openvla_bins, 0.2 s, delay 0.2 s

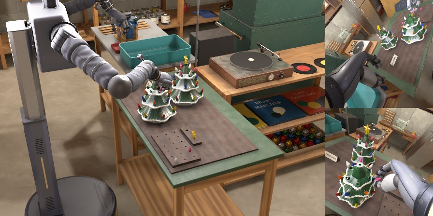R -6 -97 2126, -10 65 76, 88 -30 37, 4, tips 15 37 124, 24 54 125, 6 56 125, -10 42 57, -22 41 52. L -244 -434 2435, 1 86 52, -97 -12 22, 34, tips 15 -22 124, 24 -71 125, 6 -71 125, -10 -40 66, -21 -39 59. Base. Camera 2037, -1 -86 -52

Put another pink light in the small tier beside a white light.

127 130 133 128 128 128 0 128 128 128 128 128 128 128 128 128 128 128 128 128 128 128 128 128 128 128 128 128 90 128 128 128 128 128 128 128 128 128 128 128 128 128 128 128 128 128 128
